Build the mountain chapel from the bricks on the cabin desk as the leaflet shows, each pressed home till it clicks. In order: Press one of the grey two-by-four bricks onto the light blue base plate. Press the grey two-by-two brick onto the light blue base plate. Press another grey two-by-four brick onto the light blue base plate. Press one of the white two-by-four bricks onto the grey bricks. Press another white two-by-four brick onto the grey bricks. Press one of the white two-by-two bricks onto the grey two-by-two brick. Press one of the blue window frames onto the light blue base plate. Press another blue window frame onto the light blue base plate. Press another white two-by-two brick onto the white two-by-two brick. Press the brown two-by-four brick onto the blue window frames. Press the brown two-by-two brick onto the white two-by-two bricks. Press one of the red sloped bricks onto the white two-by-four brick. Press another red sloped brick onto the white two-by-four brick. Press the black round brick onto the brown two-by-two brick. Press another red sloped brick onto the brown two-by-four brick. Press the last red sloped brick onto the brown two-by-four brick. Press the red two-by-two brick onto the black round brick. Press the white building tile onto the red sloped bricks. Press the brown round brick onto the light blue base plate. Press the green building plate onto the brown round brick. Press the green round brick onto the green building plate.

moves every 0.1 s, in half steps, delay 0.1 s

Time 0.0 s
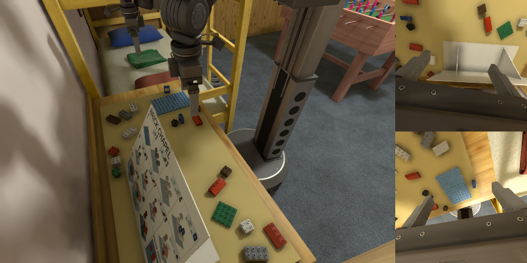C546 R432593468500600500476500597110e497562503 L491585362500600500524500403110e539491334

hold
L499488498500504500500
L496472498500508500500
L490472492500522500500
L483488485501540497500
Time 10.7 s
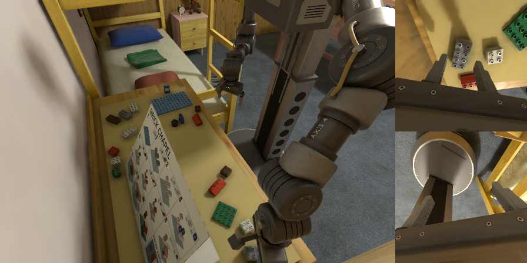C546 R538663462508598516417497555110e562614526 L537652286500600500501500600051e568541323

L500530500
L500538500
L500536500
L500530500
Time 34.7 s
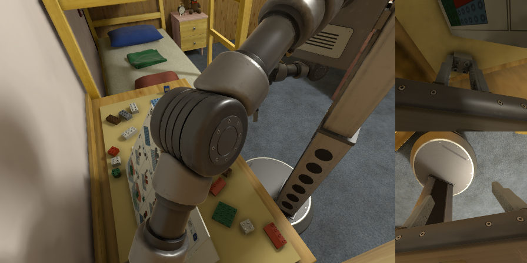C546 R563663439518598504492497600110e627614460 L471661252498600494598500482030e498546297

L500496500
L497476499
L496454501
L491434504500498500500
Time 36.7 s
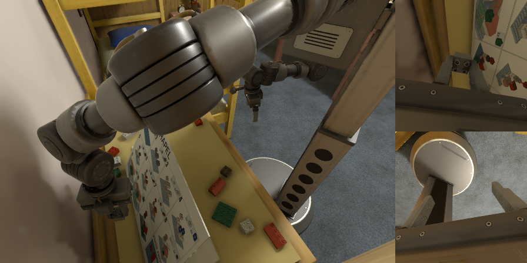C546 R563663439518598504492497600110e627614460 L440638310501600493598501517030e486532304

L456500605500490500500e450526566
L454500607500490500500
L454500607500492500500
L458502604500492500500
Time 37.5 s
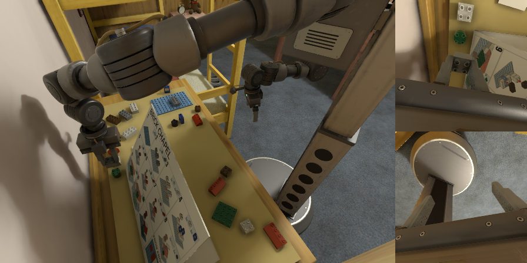C546 R563663439518598504492497600110e627614460 L421638354502600494596500529030e468542339

L465502609498488501500
L479502611500480500500
L497502609500474500500
L519502598500466500500
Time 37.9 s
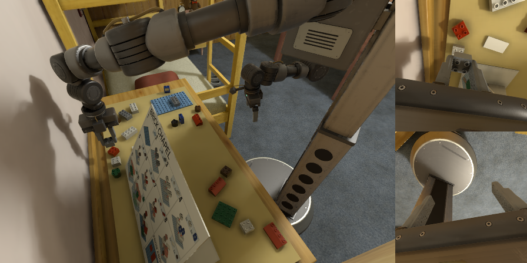C546 R563663439518598504492497600110e627614460 L415638374503600494592500538030e465545359

L534502588501462502500
L545502573501462502500
L551504567500462500500
L553502563500460500500
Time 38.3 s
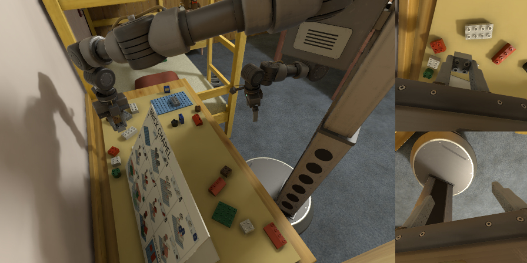C546 R563663439518598504492497600110e627614460 L422639394503600495578501563030e466547367

L554504565502460499500e502506506
L553502563502460499500e500496510
L553502563502460499500e498496518
L554502565500460500500e499496523
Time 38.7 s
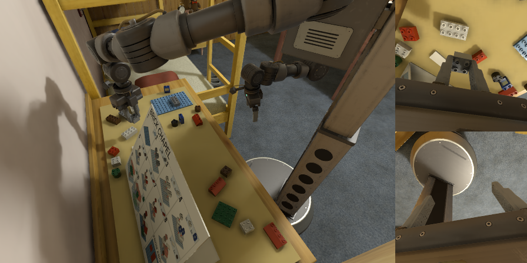C546 R563663439518598504492497600110e627614460 L433640407505600496557500582030e466548368

L553504563500460500500e499494527
L553504563500460500500e500498529
L551502564502460499500e502500530
L553502563502462499500e504506531
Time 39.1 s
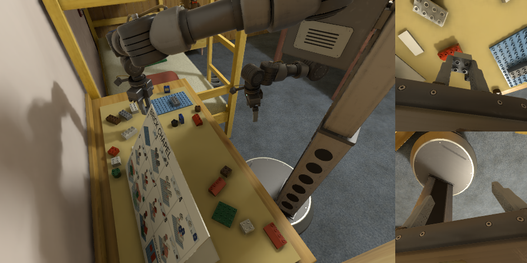C546 R563663439518598504492497600110e627614460 L444641420506600498531500595030e466547374

L553502563500460500500e506506537
L553504563500460500500e507504542
L551502564500460500500
L553502563502460499500
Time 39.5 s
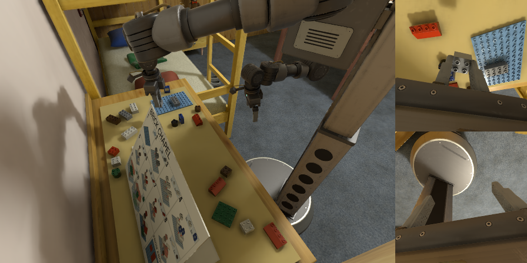C546 R563663439518598504492497600110e627614460 L455641433506600500504500600030e468549382

L553504563502460499500e510508546
L554508568500462500500e515506553
L555514569500462500500e521516559
L557528572500464500500
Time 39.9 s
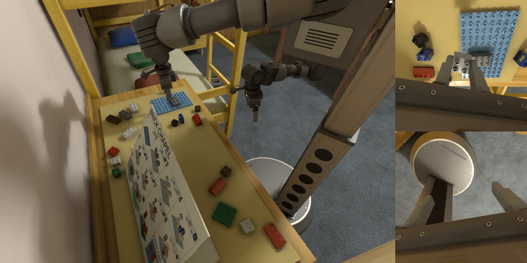C546 R563663439518598504492497600110e627614460 L466642447506600502476500597030e471551392

L554540572500470500500
L545552562500480500500
L533554548500488500500
L518542526
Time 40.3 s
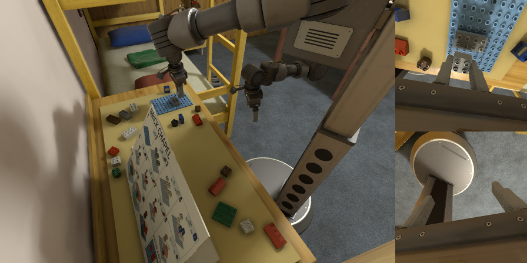C546 R563663439518598504492497600110e627614460 L476651461506600503458500591030e480559406

L507526510
L500516500
L500512500
hold
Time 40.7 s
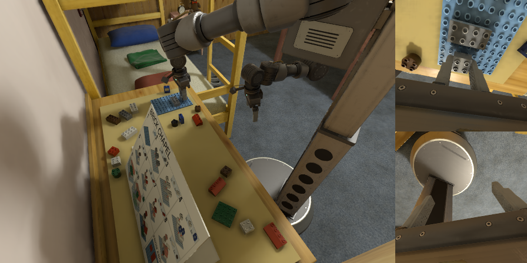C546 R563663439518598504492497600110e627614460 L478657463506600503457500590030e482561408

hold
hold
hold
hold
hold
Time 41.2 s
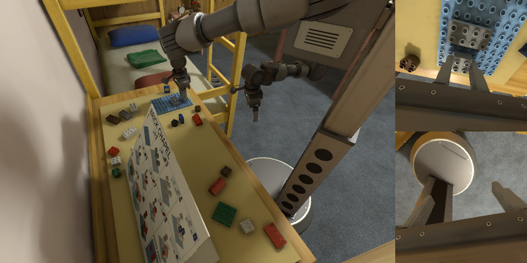C546 R563663439518598504492497600110e627614460 L478657463506600503457500590030e482561408

L498500501
hold
L500500500
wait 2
L500502500
L500506500
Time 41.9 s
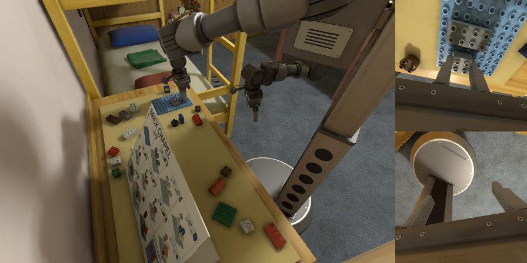C546 R563663439518598504492497600110e627614460 L478657463506600503457500590030e482561408

L503506501
L503506501
L500504500
L500506500
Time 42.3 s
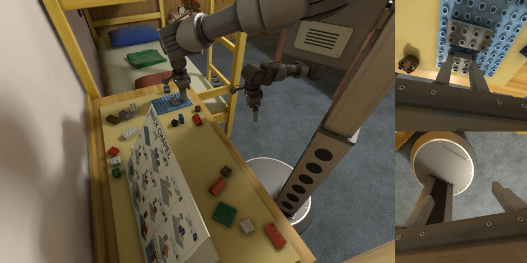C546 R563663439518598504492497600110e627614460 L478659463506600503457500590030e483562408

L500508500
L500514500
L500520500
L499522498
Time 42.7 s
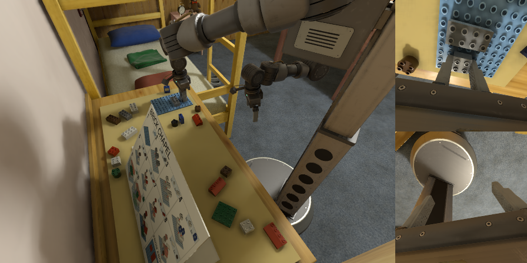C546 R563663439517598504492497600110e627614460 L478660463506600503457500590030e483562409

L499520498
hold
hold
L499510498
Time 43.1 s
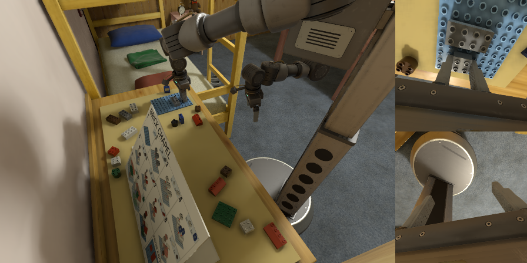C546 R564663439517598504492497600110e627614460 L478660463506600503457500590030e484562409

L499502498500500500510
L499500498500500500508
hold
hold
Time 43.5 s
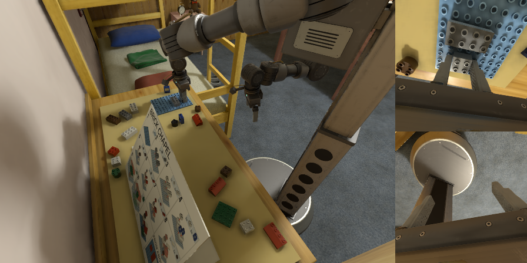C546 R563663439518598504492497600110e627614460 L478660463506600503457500590038e483562408

L502496499
L500480500
L497460495
L495446475501496502500
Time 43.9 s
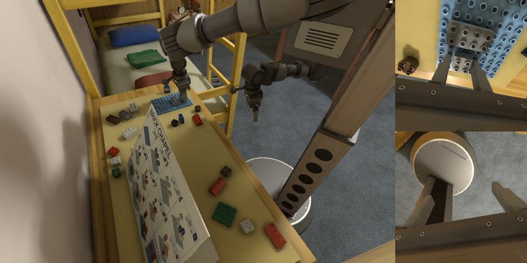C546 R563663439518598504492497600110e627614460 L478658463506600503457500590038e482562408

L493440447501490502504
L491444424498486501500e451466417
L491452409498484501500e453458414
L491466402498484501500e458454410
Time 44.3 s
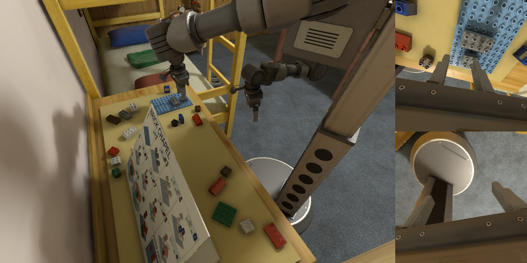C546 R563663439518598504492497600110e627614460 L476646451504600503450499587042e471554390

L491476399498484501505e468464408
L490486397497484502500
L491494395497484502500
L491502395497484499500
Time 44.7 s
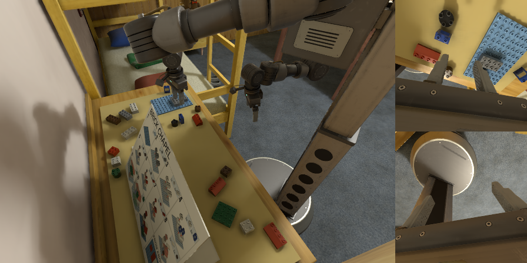C546 R563663439518598504492498600110e627614460 L474641431502600503441499580047e467549371

L489504396497484499500
L489508396498484501500
L491510402497484502503
L492512414497486502500
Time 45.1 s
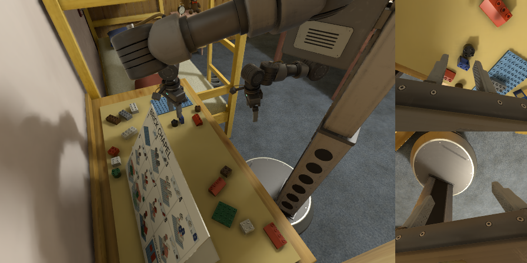C546 R563663439518598504492497600110e627614460 L472642409501600502432499573047e467548351

L493512430498490501500
L495510450500492500500
L497506468
L499502484498498501500
